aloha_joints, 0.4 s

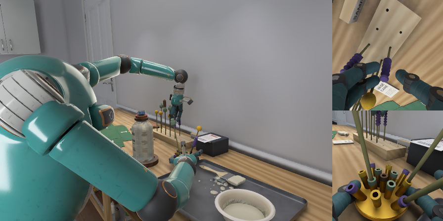R joints 58 17 -64 75 112 -10 14, 478 216 33, 26 94 -22, 96 -23 14, 85, tips 0 -49 148, 12 76 146, -12 29 147. L joints 97 81 -92 83 -83 85 -106, 494 458 143, -12 17 -98, -62 -78 -6, 22, tips 0 20 146, 12 -19 146, -12 -19 146. Torso joints 456. Base. Camera 211 -711 447, 20 96 -21, 98 -21 -3
[1.695, 1.412, -1.600, 1.451, -1.456, 1.485, -1.854, 0.18, 0.000, 0.020, 0.146, 0.012, -0.019, 0.146, -0.012, -0.019, 0.146, 1.014, 0.291, -1.109, 1.308, 1.953, -0.181, 0.239, 0.67, 0.000, -0.049, 0.148, 0.012, 0.076, 0.146, -0.012, 0.029, 0.147, 0.456, 0.000, 0.000, 0.000]

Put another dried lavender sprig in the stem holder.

[1.701, 1.406, -1.597, 1.445, -1.454, 1.491, -1.853, 0.09, 0.000, 0.013, 0.146, 0.012, -0.015, 0.147, -0.012, -0.014, 0.146, 1.018, 0.291, -1.115, 1.303, 1.951, -0.180, 0.243, 0.55, 0.000, -0.046, 0.149, 0.012, 0.076, 0.146, -0.012, 0.016, 0.143, 0.456, 0.000, 0.000, 0.000]
